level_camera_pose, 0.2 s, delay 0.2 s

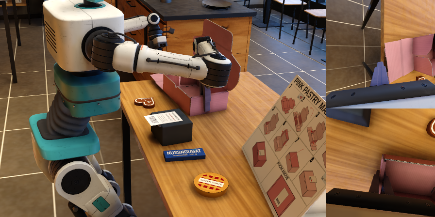R 176 683 1468, 10 99 11, -41 -6 91, 9. L 7 694 1866, 19 89 -41, 38 -45 -81, 0. Base. Camera 1511, 1 43 90, 100 -1 0
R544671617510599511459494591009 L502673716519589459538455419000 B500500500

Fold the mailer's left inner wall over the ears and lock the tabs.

R544671617510599513459492591000 L504671711518590460537456418000
